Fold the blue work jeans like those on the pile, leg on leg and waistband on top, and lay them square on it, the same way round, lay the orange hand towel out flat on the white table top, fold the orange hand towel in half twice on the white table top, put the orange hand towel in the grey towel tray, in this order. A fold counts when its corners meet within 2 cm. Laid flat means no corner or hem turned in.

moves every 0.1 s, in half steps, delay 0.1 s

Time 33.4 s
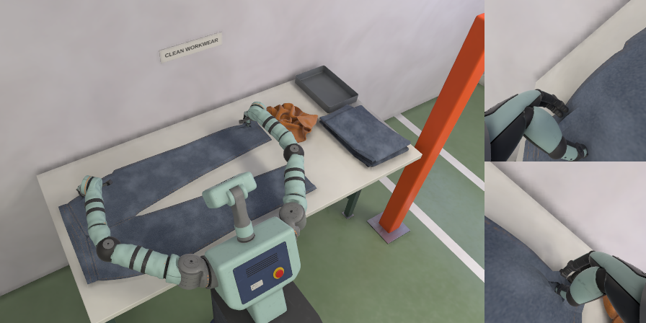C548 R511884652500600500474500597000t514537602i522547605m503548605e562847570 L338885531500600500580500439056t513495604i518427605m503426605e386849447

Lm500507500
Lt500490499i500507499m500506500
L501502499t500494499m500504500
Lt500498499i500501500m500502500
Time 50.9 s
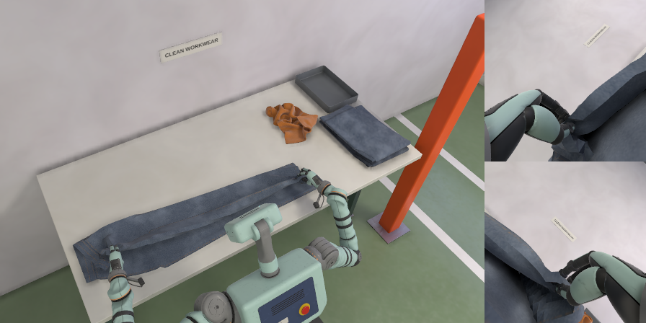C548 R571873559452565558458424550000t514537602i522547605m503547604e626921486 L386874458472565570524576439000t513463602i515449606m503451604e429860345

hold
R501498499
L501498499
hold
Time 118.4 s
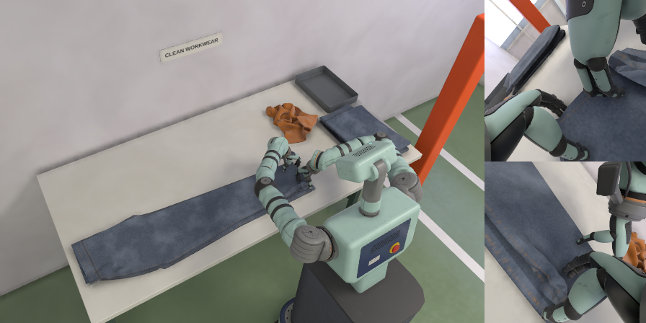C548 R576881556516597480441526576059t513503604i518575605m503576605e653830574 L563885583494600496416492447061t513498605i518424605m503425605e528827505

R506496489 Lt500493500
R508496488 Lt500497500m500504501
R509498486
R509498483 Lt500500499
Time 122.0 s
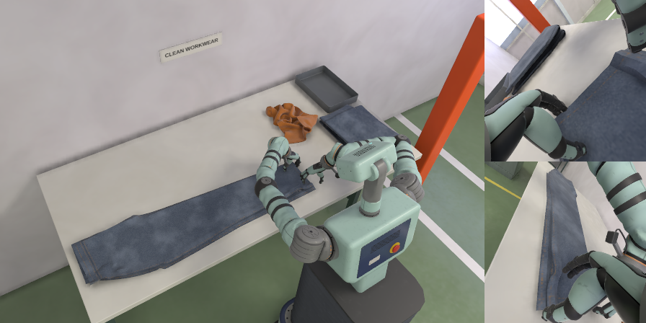C548 R583871552505600500400505504060t513503604i518576605m503576605e674831572 L563885583494600495416492447050t512493604i518430605m503432605e528827505

R494500505498468507500
R493500507498470507500
R491502508498470507500
R491502508498468507500t500499500i500501500
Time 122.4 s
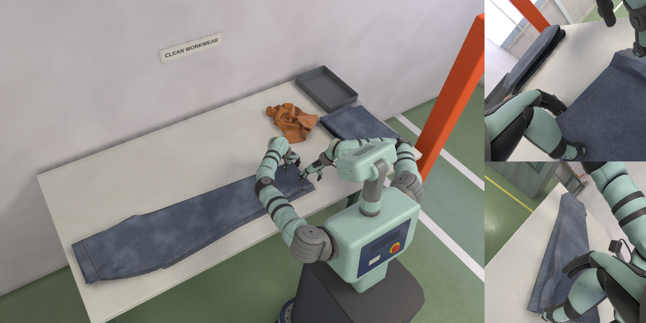C548 R582871554500600499401500483060t513503604i518576605m503576605e676834571 L563885583494600495416492447050t512493604i518430605m503432605e528827505

R493504507498468507500
R493504507498470507500
R493504507500472506500
R491504505500476506500
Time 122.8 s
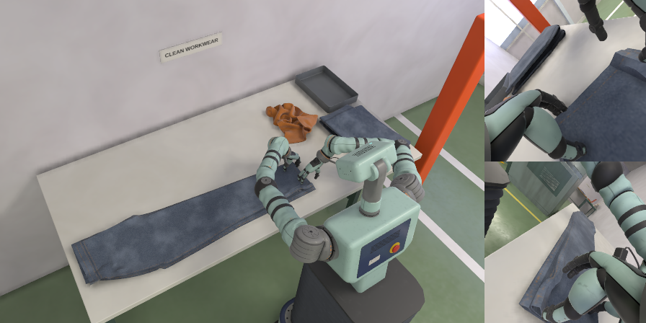C548 R580873556494600497410493457061t513503604i518576605m503576605e674837571 L563885583494600495416492447050t512493604i518430605m503432605e528827505

R493502501498484504500
R496500501500490503500
R499500501501494501500
R499498499
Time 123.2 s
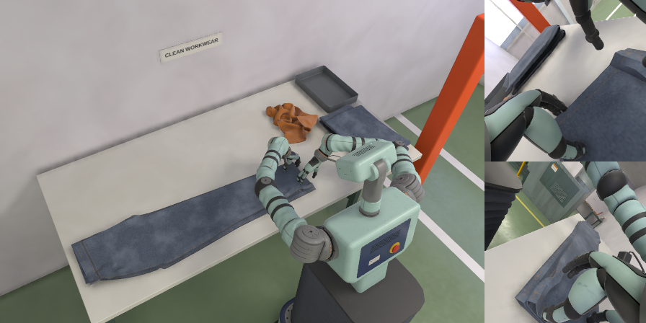C548 R578874557492600495416491447061t513503604i518576605m503576605e672839571 L563885583494600495416492447050t512493604i518430605m503432605e528827505

hold
hold
R499502499
R499506501i500499500
R498508504
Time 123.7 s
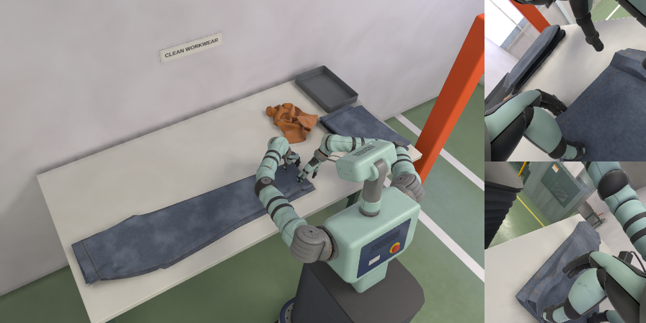C548 R578875557492600495416491447061t513503604i518576605m503576605e672839571 L563885583494600495416492447050t512493604i518430605m503432605e528827505

R498512507t500501500i499500500
R498518507i500499500m500499500
R498520507
R498522504t500506500i500497500m500498500
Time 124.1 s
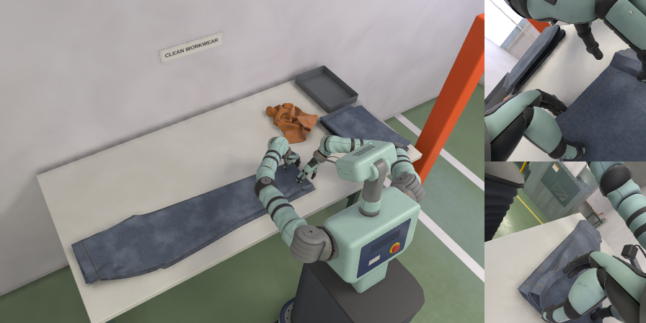C548 R578878559492600495416491447060t513503604i517576605m503576605e672841570 L563885583494600495416492447050t512493604i518430605m503432605e528827505

R499522501t500501500i500499500m500499500
R499518499
R500516497
R499512499
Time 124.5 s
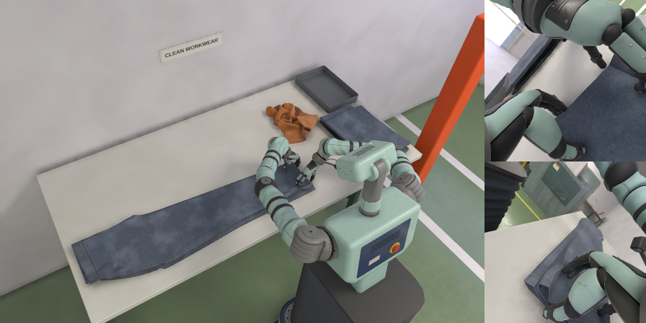C548 R578883560492600495416491447056t513505604i518574605m503575605e672844569 L563885583494600495416492447050t512493604i518430605m503432605e528827505

R499506499
R500504497
Ri500501500
hold
hold
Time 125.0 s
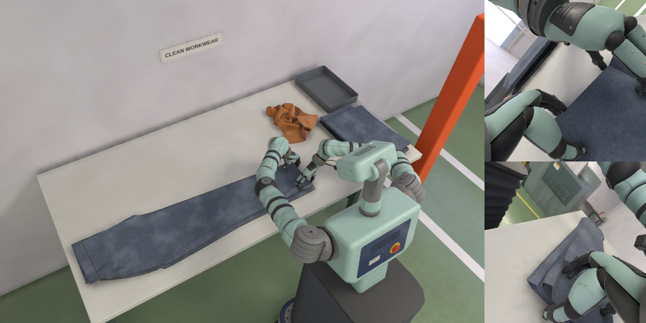C548 R578884560492600496416491447057t512504604i518575605m503574605e671845569 L563885583494600495416492446050t512493604i518430605m503432605e528827505

R499502499t501503500i500499500m500499500 L496502496500500503500t501495500i500505500m500502500
R497502497t501508500i500495500m500498500 Lt501490500i500508500m500503500
R496502496499500501500t501514500i500491500m500495500 L495502494t501484499i500512499m500505499
R495502494t501515500 L495502494497500503500t501482498i500514499m500507499
R495502494497500503500t501520498i500489499m500492499 L495502494i500511499m500507499
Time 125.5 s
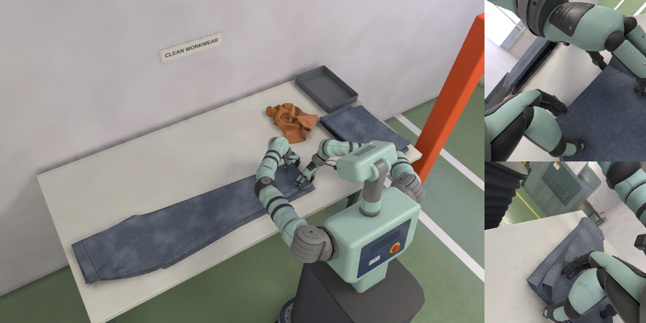C548 R578884560492600496416491447051t513508604i518571605m503573605e671845569 L562885583493600496416492446039t513486604i518434605m503434605e527827504

R496502496t501517497i500489499m500492499 L497502497500500503500t501492499m500505500
R497502497t500511498i500492499m500492499 L497500497500500503500t500497499i500501500m500501500
R497500497500500503500t500503499 Lt500502501i500495501m500497501
R497500497t500497501i500499500m500497500 L500500497499500501500t499506501i500492501m500496501
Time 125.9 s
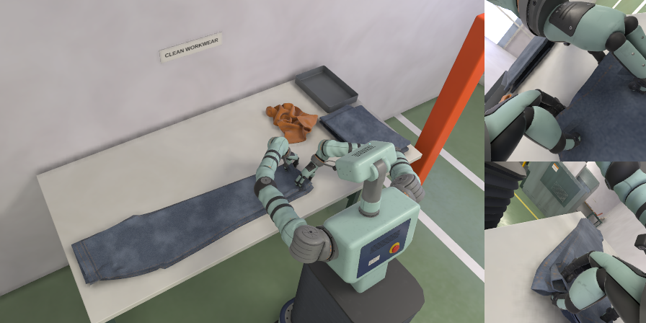C548 R576885559491599494416489447024t513526602i518561605m503565604e671846568 L561885582491599494416489446024t513479603i518444604m503441604e528827505

R499500496t500492502i500502501m500500501 L499500496i500493501
R499500496499500501500t499490502i500504501m500501501 Lt499505501i500494501m500498501
R497500497i500502501m500499501 L496502496499500501500m500500501
R497500497t500492501i500502500 Lm500500501
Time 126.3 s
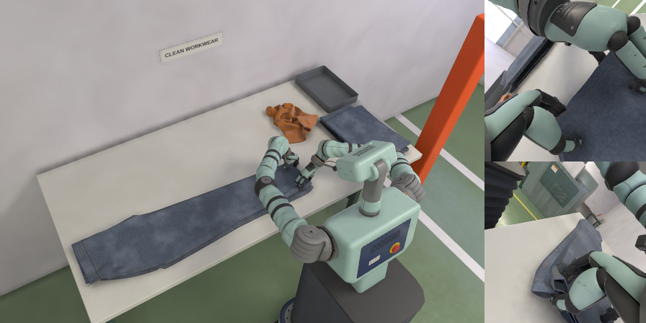C548 R576885558489599494416487447027t513522604i518561605m503564605e671847568 L561885582490599494416488447032t513483604i518440605m503438605e528826505

R497502497499500501500t500496501i500499500m500497500 L496502496500500503500t500499500i500499501m500502501
R496502496m500497500 Lt500494499i500501500m500501500
Ri500498500 L495504494497500503500t501490498i500505499m500502499
Rm500498500 Lt501488498i500507499m500503499
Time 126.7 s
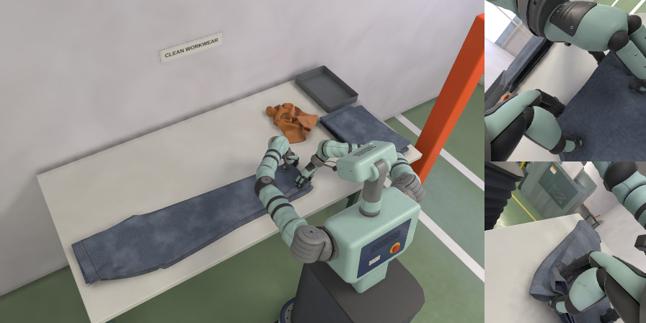C548 R575884558488599493416486447031t512518604i518561605m503562606e670847568 L561884582489599494416488447032t513483605i518439605m503438605e528826505

Lt501492498
Rm501499499 Lt500496499i500503500
R499504499t501499500 Lt500499500i500501500
Lt500501501i500499501
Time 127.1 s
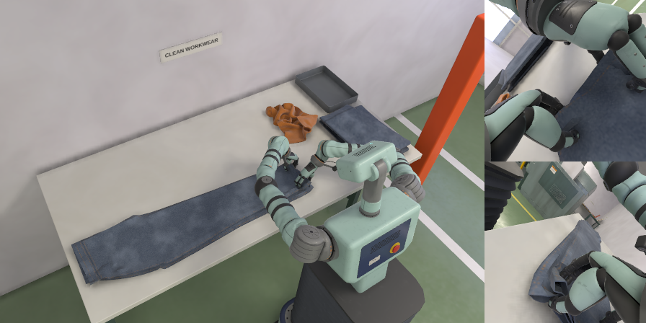C548 R575884558489599493416487447030t512518604i518560605m504560605e670847568 L560885582489599492416486447020t513475603i518444604m503441604e528826505

Lt500501501
Rt501502500i500499500m499499500 Lt500501501m500500501
R497504497t501505499i500496499 Lt500502500i500498500
Rt501512498i500492498m500497499 Lt499503500
R497502497t501517496i500489497m500495499 Lt499504500i500497500
Rt501513497 L496502496i500497501
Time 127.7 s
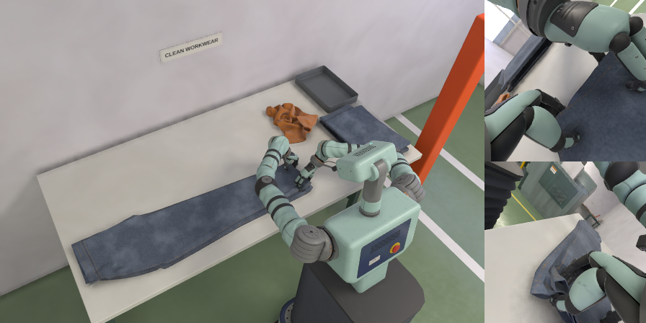C548 R575885558489599493416487447020t513524603i518555604m503558604e670847568 L561885582489599492416486447023t513478604i518444605m504441605e528826505

Rt501506499i500495499 Lt500503501
Rt500500501i500497500 Li500497501
Rt500498501i500498501m500499501 Lt500499501i500500501m500502501
Rt500498501 Lt500494499i500503500m500502500
Rt500498501 Lt501487497i500508498m500505499
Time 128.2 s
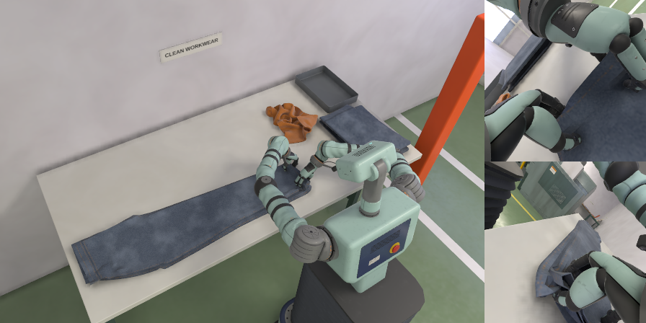C548 R575885558488599493416486447012t513529603i518553604m503555604e670847568 L560885582489599492416486447026t513480605i518443605m504441605e528826505

R497500497i500499500m500499500 L496504496t501486496i500509497m500505498
hold
Rt500499500i500501500 Lt501491497i500505499m500503499
Rt500499501m500499501 L499500496t501490497i500505499m500503499
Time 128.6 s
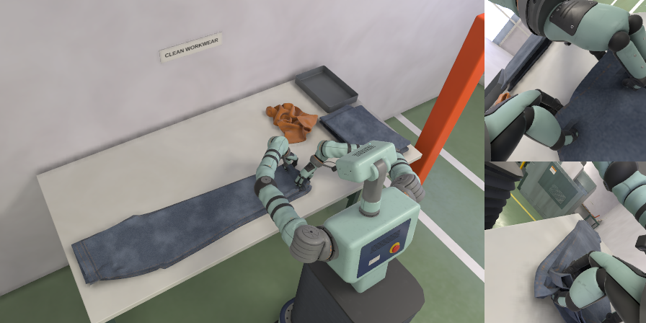C548 R574884558488599493416486447014t513526604i518552605m503554605e670847568 L560885581488599492416486447013t513472603i518449604m504445604e528826505

R497500497t500502500i500499500 Lt501488496i499507498m500504499
Rt501506498i500496499m500499499 L497500494t501487496i499508498m500504499
Rt501509498i500494499m500498499 Lm500505499
Rt501506498i500496499
Rt501506499i500496499 Lt501488496i500507498m500505499
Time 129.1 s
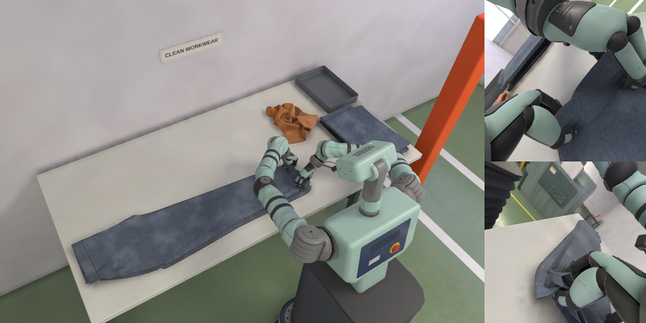C548 R574885558488599493416486447010t513529603i518551605m503553604e669847568 L560885581488599492416486447008t514469603i517451604m503446604e527826504

Rt501511497i499492498m500497499 Lt501487495i500508497
R499500496t501514495i499490496m500496498 L497500497m500506498
Rt502515494i499489496m500495498 Lt501486495i500508497
R497500497t502515494i500489496 L496502496
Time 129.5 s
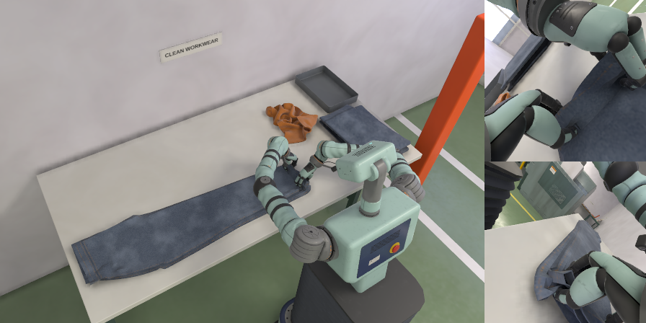C548 R574885557488599493416486447007t512531603i517550605m503551604e669847568 L560885581488599492416486447007t514469603i517452604m503447605e527826504

R497500497 Le500498500
R497500497 Li499508497
Rm500496499 L496500496m501506498
Ri499489496
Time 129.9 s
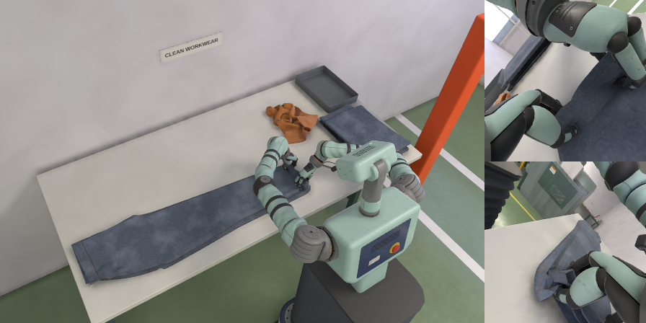C548 R574884557488599493416486447006t513532603i518549605m503550604e669847568 L559885581488599492416486447007t514469603i517452604m503448605e526825504

R499500496 Li500509497
R497500494t502515494
Rm501496499 L496502496t501486495
Ri499489496
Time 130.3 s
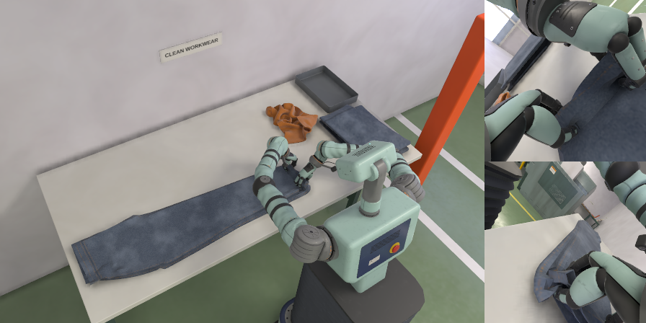C548 R574884557488599493416486447005t513531603i518549605m503550604e669847568 L559885581488599492416486447007t514469603i518452604m504448605e526825504

hold
Rt502516494
hold
Ri500488496 Lm500507498
hold
Rm500495499
Rm500495498 L497502497
Rt502517493
R499498496 L497498497i499510497
R497492497 L496494496501500499500
R496486496501500499500 L494486497503500497500t501485494
R496478493503500497500 L495478494503500497500m500507497
